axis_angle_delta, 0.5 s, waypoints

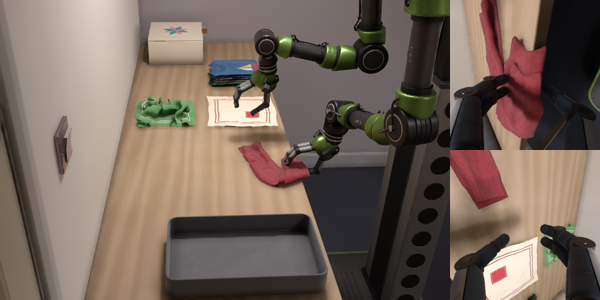R 420 -234 128, 52 0 -85, 85 1 52, 50, tips 0 -34 145, 12 33 146, -12 33 146. L 272 -45 -2, 76 1 -64, -64 -1 -76, 54, tips 0 36 146, 12 -35 147, -12 -35 147. Base. Camera 612 1371 914, -7 -86 -51, -100 7 1

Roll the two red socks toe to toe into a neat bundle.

right position: 0.0 0.0 0.0; gripper: 5.1; thumb: 0.0 0.0 0.0; index: 0.0 0.0 0.0; middle: 0.0 0.0 0.0
left position: -0.5 -0.1 0.5; rotation: -0.19 -0.91 -0.36 0.1; gripper: 3.5; thumb: 0.0 -1.1 0.0; index: 0.0 1.0 0.0; middle: 0.0 0.9 0.0
base: 0.0 0.0 0.0
